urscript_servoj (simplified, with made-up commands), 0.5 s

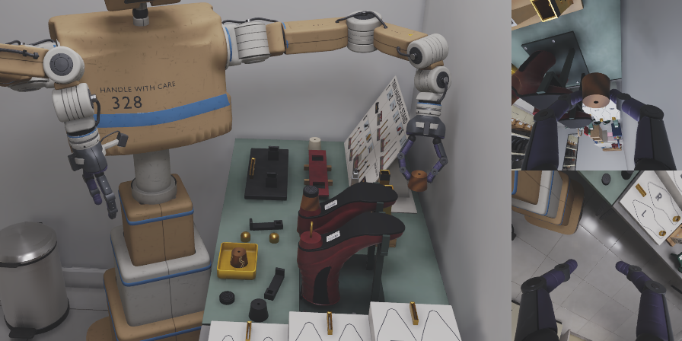R joints 122 27 -106 108 -71 23 157, 386 -167 341, 7 13 -99, 96 26 10, 57, tips 0 -37 146, 0 36 147. L joints 119 78 -119 67 -71 24 -41, 400 589 273, 37 -24 -90, 55 84 0, 35, tips 0 25 146, 0 -26 146. Torso joints 548. Base. Camera 1560 -250 1106, -81 29 -51, 33 94 1
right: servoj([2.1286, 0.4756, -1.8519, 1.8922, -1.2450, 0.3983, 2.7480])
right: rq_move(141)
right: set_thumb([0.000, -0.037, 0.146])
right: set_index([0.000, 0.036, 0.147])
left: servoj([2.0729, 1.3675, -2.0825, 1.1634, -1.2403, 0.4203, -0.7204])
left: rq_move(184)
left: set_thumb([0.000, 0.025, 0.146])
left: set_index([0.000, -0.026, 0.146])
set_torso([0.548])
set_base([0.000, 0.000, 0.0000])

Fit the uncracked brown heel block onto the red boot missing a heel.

left: servoj([2.0829, 1.1709, -2.0182, 1.2724, -1.3699, 0.4674, -0.8137])
left: rq_move(214)
left: set_thumb([0.000, 0.009, 0.140])
left: set_index([0.000, -0.001, 0.137])
set_base([0.000, 0.000, -0.0002])
